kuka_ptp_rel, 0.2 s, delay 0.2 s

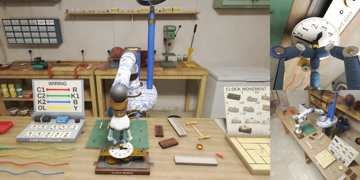R joints -3 53 -9 59 8 69 -4, 666 -18 123, 1 0 -100, 100 -2 1, 2, tips 0 -9 132, 8 4 133, -8 4 133. Torso joints 579. Base. Camera 1315 72 651, -93 -3 -38, -3 100 0

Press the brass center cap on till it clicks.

PTP_REL {A1 0.06, A2 0.62, A3 0.06, A4 -0.20, A5 0.04, A6 -0.42, A7 -0.01}
GRIP(0.0)
SET_thumb({thumb_x 0.0, thumb_y 0.8, thumb_z -1.2})
SET_index({index_x -2.1, index_y -1.0, index_z -1.9})
SET_middle({middle_x 1.5, middle_y -0.7, middle_z -2.0})
